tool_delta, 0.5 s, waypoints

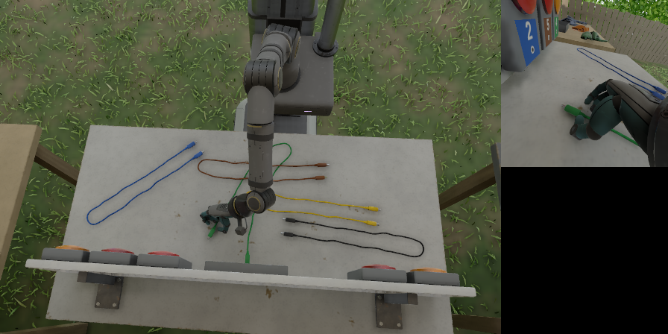R -150 1105 200, -25 85 -47, -88 0 47, 15, tips 14 20 90, 14 59 92, 5 37 62. Base. Camera 1120, -3 94 34, 100 4 0

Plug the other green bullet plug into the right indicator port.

R500499521500500501500t499499500i500499500m500500500 B500500500
